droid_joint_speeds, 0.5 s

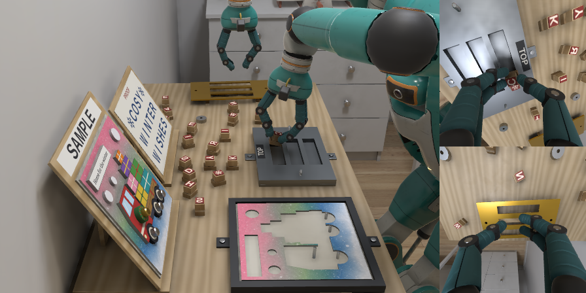R joints 107 82 -67 112 102 -94 64, 470 -254 953, 1 0 -100, 99 -13 1, 20, tips 0 -19 146, 12 18 147, -12 19 146. L joints 124 51 -87 116 -90 77 61, 453 39 899, 19 -3 -98, 83 -52 17, 14, tips 0 15 145, 12 -14 146, -12 -17 147. Torso joints 397. Base. Camera 759 965 1408, -17 -86 -49, -98 20 -1

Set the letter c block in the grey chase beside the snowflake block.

[0.00, 0.00, 0.00, 0.00, 0.00, 0.00, 0.00, 0.83, 0.000, 0.000, 0.000, 0.000, 0.000, 0.000, 0.000, 0.000, 0.000, -0.04, -0.06, 0.02, -0.21, 0.23, 0.07, -0.20, 0.90, 0.000, 0.003, 0.002, 0.000, 0.000, 0.000, 0.000, -0.004, 0.000, 0.000, 0.000, 0.000, 0.000]
